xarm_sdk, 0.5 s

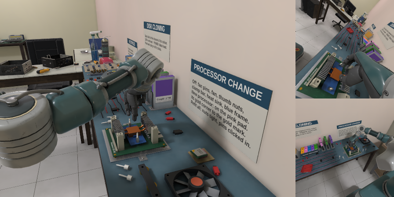R 561 -148 100, 0 3 -100, 5 100 3, 23, tips 15 28 124, 24 66 125, 7 66 125, -10 40 66, -22 39 60. Base. Camera 371 -773 429, 34 86 -38, 93 -37 -1
arm.set_servo_cartesian([560.6, -148.2, 100.4, 178.2, 0.1, 176.9])
arm.set_gripper_position(200)
arm.move_thumb(14.5, 28.0, 124.2)
arm.move_index(24.2, 65.5, 125.0)
arm.move_middle(6.7, 65.5, 125.4)
arm.move_ring(-9.9, 39.9, 65.7)
arm.move_little(-21.5, 38.9, 59.9)
base.move(0.0, 0.0, 0.0)

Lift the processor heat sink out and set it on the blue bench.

arm.set_servo_cartesian([560.6, -148.4, 88.1, 178.2, 0.1, 176.8])
arm.set_gripper_position(410)
arm.move_thumb(14.5, 14.4, 124.2)
arm.move_index(24.2, 79.1, 125.0)
arm.move_middle(6.7, 79.2, 125.4)
arm.move_ring(-10.0, 40.7, 65.1)
arm.move_little(-21.3, 38.8, 60.0)
